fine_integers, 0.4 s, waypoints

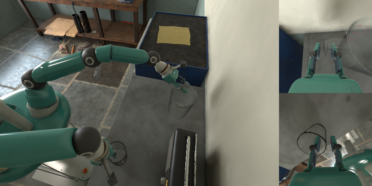R 564 -48 75, 4 4 -100, -64 -76 -5, 31. L 823 374 84, 81 -10 -58, -12 -99 0, 31. Camera 722 -133 662, -17 57 -80, 96 26 -2
56450,-4805,7531,-29015,10621,-288,3098,82251,37448,8434,27373,-1682,14169,3140

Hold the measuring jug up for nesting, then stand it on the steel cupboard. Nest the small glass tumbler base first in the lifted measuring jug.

56470,-4902,7588,-29016,10617,-287,0,82253,37500,8371,27369,-1677,14180,39
